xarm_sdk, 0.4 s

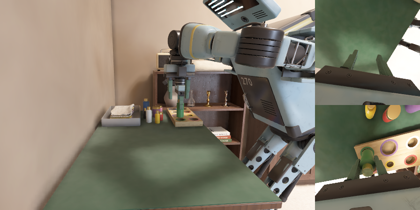R 432 -139 105, 0 0 -100, -1 -100 0, 39. L 498 153 213, 0 -1 -100, -99 -10 0, 55. Base. Camera 643 916 338, -8 -98 -21, -100 8 0
right.set_servo_cartesian([432.4, -139.3, 105.4, 179.8, -0.1, -0.3])
right.set_gripper_position(299)
left.set_servo_cartesian([498.4, 152.6, 212.7, 179.8, -0.3, -84.2])
left.set_gripper_position(427)
base.move(0.0, 0.0, 0.0)

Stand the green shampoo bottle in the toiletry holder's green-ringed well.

right.set_servo_cartesian([426.7, -140.0, 98.6, 179.8, 0.1, -0.3])
right.set_gripper_position(280)
left.set_servo_cartesian([498.4, 152.7, 212.6, 179.8, -0.3, -84.2])
base.move(0.1, -0.1, 0.0)
